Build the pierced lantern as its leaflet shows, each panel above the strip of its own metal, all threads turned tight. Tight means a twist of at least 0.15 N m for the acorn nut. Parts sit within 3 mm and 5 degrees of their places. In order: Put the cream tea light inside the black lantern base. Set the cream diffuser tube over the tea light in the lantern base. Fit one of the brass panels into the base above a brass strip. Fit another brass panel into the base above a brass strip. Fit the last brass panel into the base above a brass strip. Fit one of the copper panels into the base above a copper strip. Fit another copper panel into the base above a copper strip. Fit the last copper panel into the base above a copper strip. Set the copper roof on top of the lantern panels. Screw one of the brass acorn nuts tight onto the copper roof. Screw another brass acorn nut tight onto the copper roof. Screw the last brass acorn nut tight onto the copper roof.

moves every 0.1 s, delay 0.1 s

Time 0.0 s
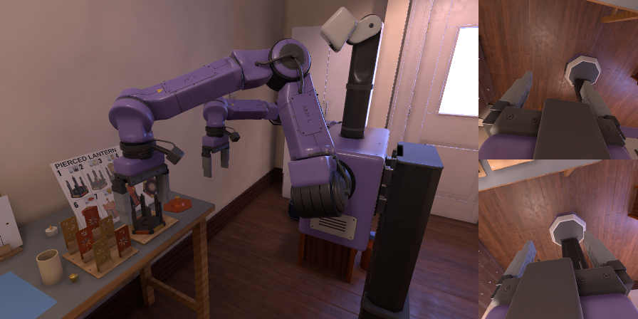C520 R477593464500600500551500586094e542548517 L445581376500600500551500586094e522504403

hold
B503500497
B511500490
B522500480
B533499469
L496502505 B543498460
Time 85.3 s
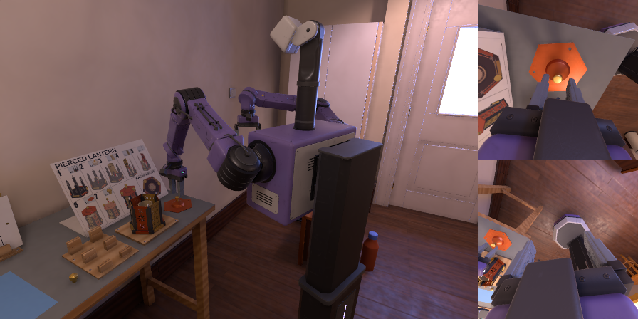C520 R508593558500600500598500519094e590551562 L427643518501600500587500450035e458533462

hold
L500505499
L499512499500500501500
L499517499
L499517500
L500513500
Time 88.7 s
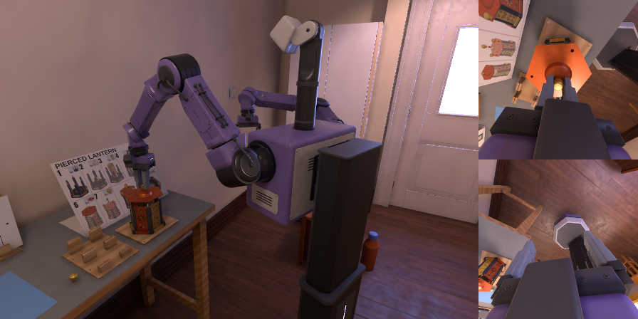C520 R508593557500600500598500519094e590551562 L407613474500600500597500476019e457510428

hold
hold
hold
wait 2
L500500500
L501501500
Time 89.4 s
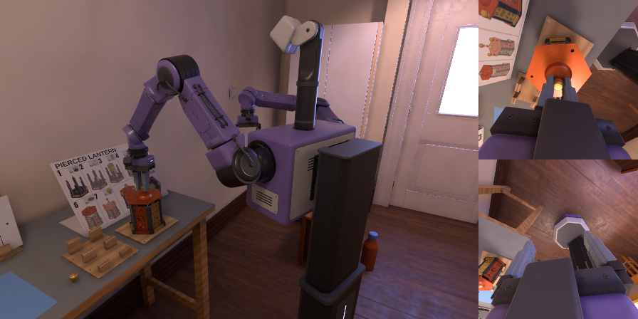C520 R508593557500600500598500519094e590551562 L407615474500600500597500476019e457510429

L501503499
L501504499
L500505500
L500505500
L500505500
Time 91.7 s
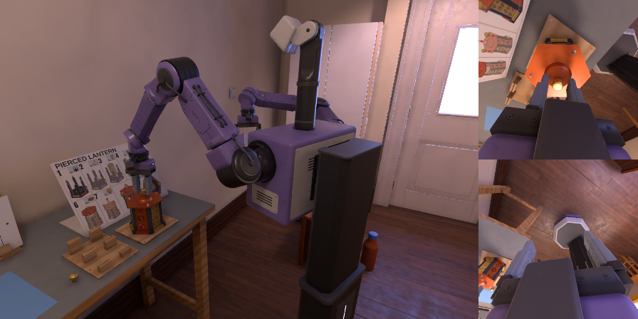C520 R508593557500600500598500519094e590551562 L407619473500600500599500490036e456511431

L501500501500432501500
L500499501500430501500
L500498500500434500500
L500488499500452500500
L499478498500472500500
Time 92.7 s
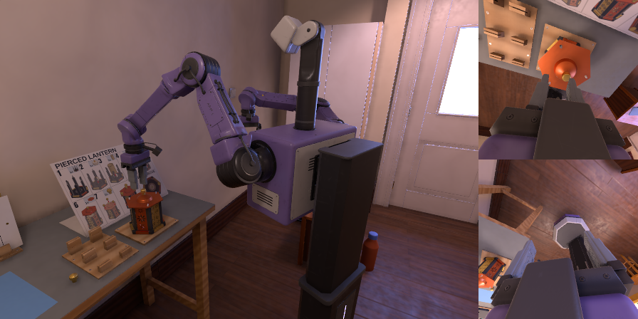C520 R508593557500600500598500519094e590551562 L404610468500600500535501594036e469508442

L476524452500476500500
L476526451500476500500
L477526451500476500500
L477526451500476500500
L477526451500476501500
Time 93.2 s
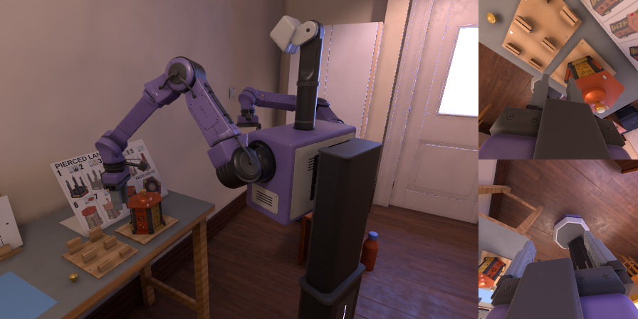C520 R508593557500600500598500519094e590551562 L395620447500600500500500600036e460512438

L477526451500475501500e473517492
L477526451499475501500
L477526451499476500500
L476526451500476500500
L476526451500476501500
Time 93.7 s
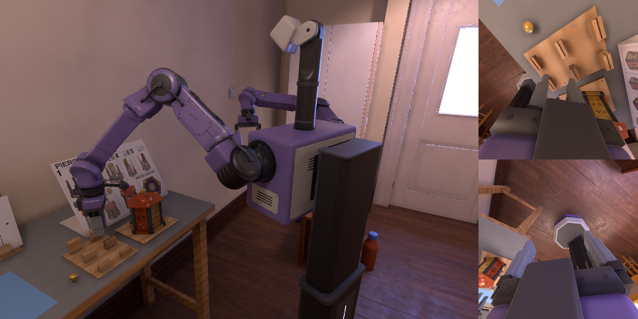C520 R508593557500600500598500519094e591551562 L385632426501600500464500593036e448519434

L476526451500476501500
L478525454500477501500
L481524459500479501500
L487522471500483501500
L492520483499487500500
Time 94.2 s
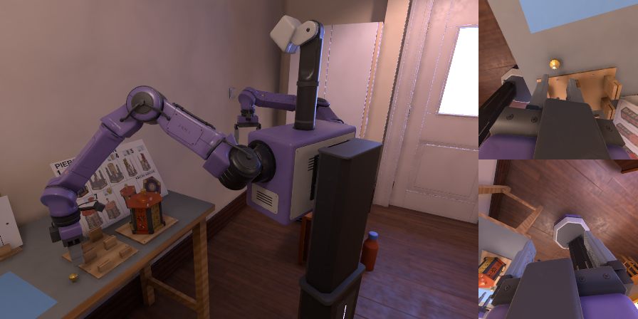C520 R508593557500600500598500519094e591551562 L376643406500600500435500576036e436530425

L497513493500492500500
L499507498
L500502500500499501500
hold
hold
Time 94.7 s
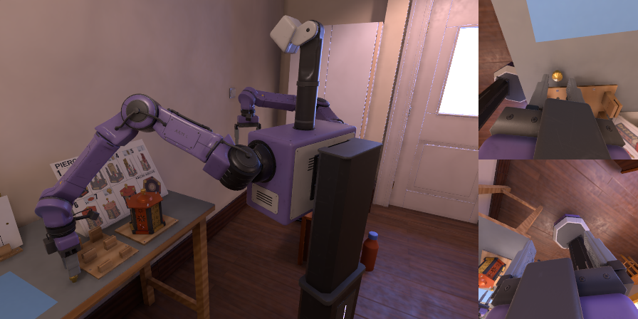C520 R508593557500600500598500519094e590551562 L375647403500600500428500569036e433535423

hold
L500509499
L500517497
L500521497
L500519498
L500512500
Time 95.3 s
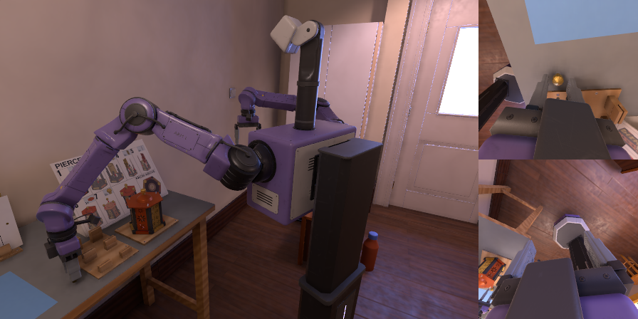C520 R508593558500600500598500519094e590551562 L375651403500600500428500569036e432538422

hold
hold
hold
hold
hold
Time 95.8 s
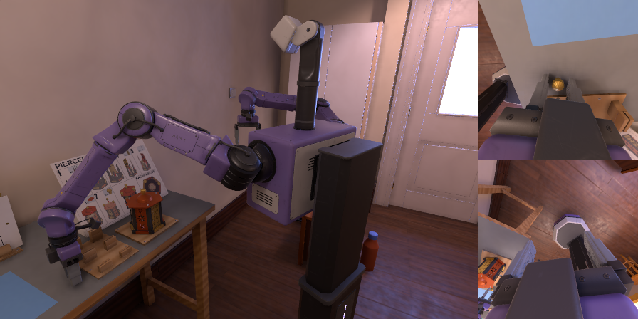C520 R508593557500600500598500519094e590551562 L375655403500600500428500570036e431540422

L500500500500500500464
hold
hold
hold
L501494501500498500500
L503483503500495500500
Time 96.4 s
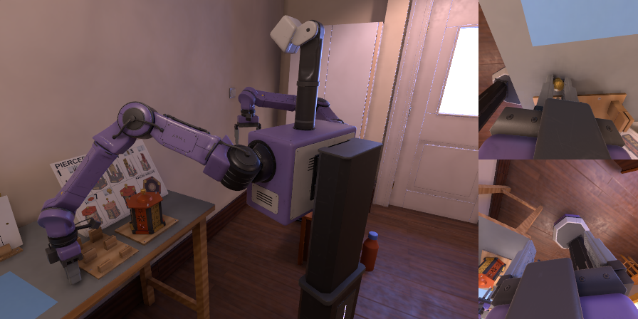C520 R508593557500600500598500519094e590551562 L375655403500600500428500570020e431540422

L510472513500490500500
L520467528500486499500
L529465542500482499500
L535466549500480499500e537468541
L537466551500479500500
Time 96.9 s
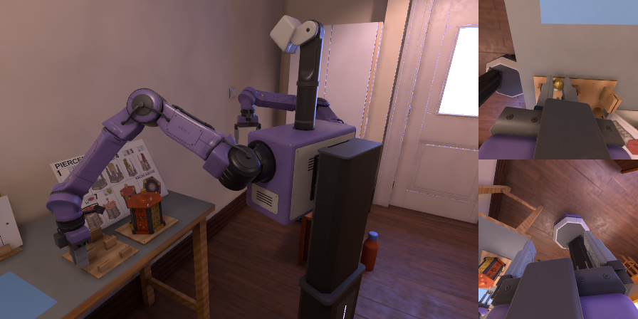C520 R508593557500600500598500519094e590551562 L380645411500600500419500558020e437530429

L538467552500479499500
L538467552500479499500
L538468552500479499500
L538468552500479499500
L537468553500479499500
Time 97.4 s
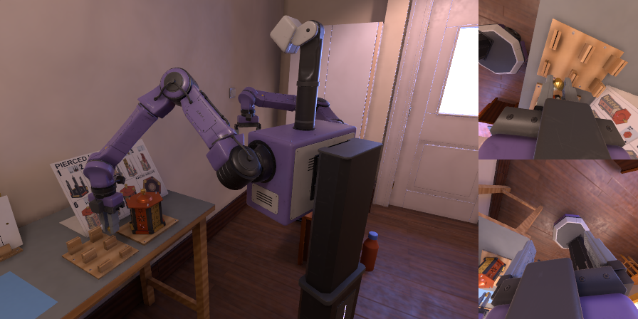C520 R508593557500600500598500519094e590551562 L395630433500600500405500530020e456519446

L537468552501480499500
L536469550501480499500e549486511
L532475544501482499500e539486501
L526485535500484499500e524489496
L517496524500488499500e511493494
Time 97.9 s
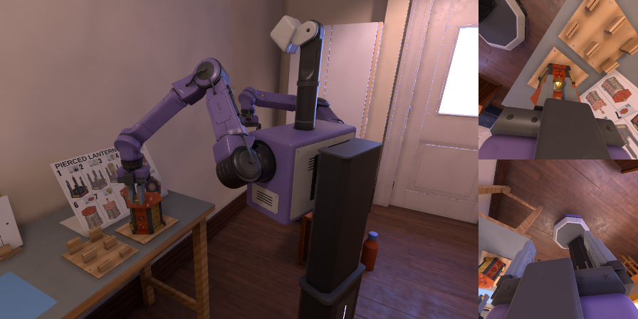C520 R508593558500600500598500519094e590551562 L410617455500600500400500501020e477512454

L509504513500492499500e500496495
L503507505e495498496
L500506501e495499497
hold
hold
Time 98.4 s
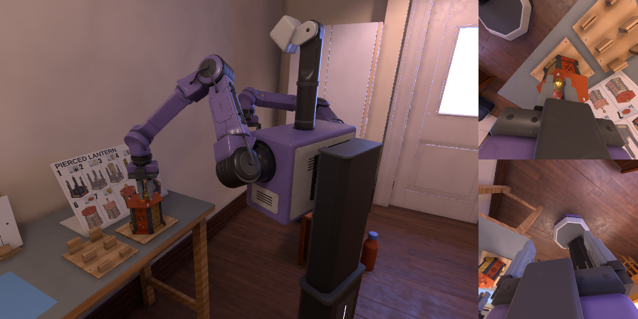C520 R508593557500600500598500519094e590551562 L414617461501600500401501490020e479510452

hold
L500500501
L500502501500500501500
L500505500
L500506500
L501507500
